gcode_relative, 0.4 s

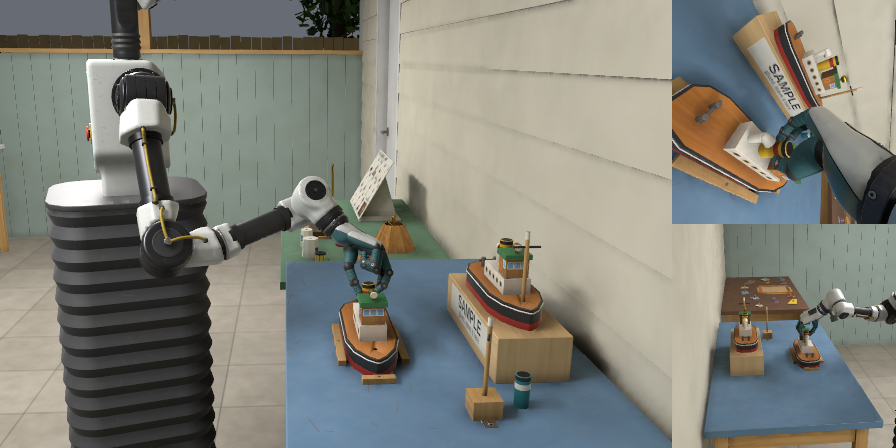R 408 -465 119, -7 -42 -91, 96 -27 5, 20, tips 15 30 124, 24 64 125, 6 64 125, -10 42 56, -22 42 51. Base. Camera -97 -1679 577, 33 91 -24, 94 -34 1

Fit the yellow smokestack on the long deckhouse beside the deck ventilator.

G91 G1 X-0.1 Y-0.2 Z-2.4 A0.0 B0.0 C0.0 S24.1
M100 (thumb) -1.5 -13.1 2.4
M100 (index) 1.1 9.1 1.3
M100 (middle) 0.2 8.1 2.4
M100 (ring) 0.5 -0.4 -0.4
